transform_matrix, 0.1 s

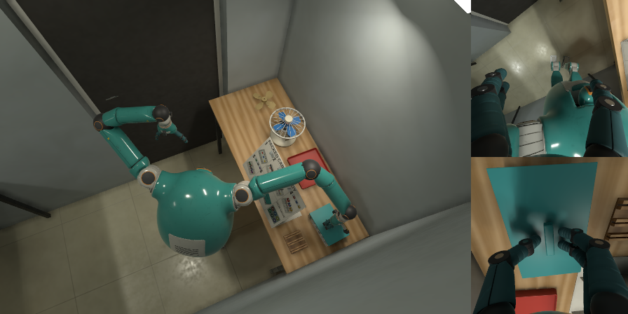R 56 -721 76, -5 5 -100, -58 81 7, 26, tips 0 -22 145, 12 21 147, -12 21 146. L 277 180 348, -1 0 -100, 0 -100 0, 126, tips 0 75 145, 12 -74 147, -12 -74 147. Base. Camera -341 -245 1681, 40 6 -92, 18 -98 1
right matrix: -0.811 -0.583 -0.051 0.056 -0.585 0.809 0.053 -0.721 0.010 0.073 -0.997 0.076; gripper: 0.026; thumb: 0.000 -0.022 0.145; index: 0.012 0.021 0.147; middle: -0.012 0.021 0.146
left matrix: 1.000 0.001 -0.006 0.277 0.001 -1.000 -0.004 0.180 -0.006 0.004 -1.000 0.348; gripper: 0.126; thumb: 0.000 0.075 0.145; index: 0.012 -0.074 0.147; middle: -0.012 -0.074 0.147
base: 0.000 0.000 0.000

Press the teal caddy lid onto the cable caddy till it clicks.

right matrix: -0.811 -0.583 -0.051 0.056 -0.585 0.809 0.053 -0.720 0.010 0.073 -0.997 0.094; gripper: 0.027; index: 0.012 0.022 0.147
